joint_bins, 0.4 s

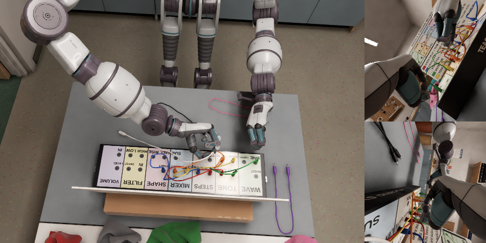R joints 96 28 -127 93 -124 -21 132, 677 112 119, 68 57 -46, -61 79 7, 0, tips 25 43 133, 27 68 136, 9 56 78. L joints 0 17 -1 116 -5 -17 -7, 645 282 122, 79 25 -56, -61 41 -68, 0, tips 24 -46 133, 27 -71 135, 9 -54 93. Torso joints 553. Base. Camera 1063 -10 1194, -43 0 -90, -5 100 3

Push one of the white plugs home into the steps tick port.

124 126 127 124 128 126 125 0 128 128 128 128 128 128 128 128 128 128 128 128 128 128 128 128 0 128 128 128 128 128 128 128 128 128 128 128 128 128
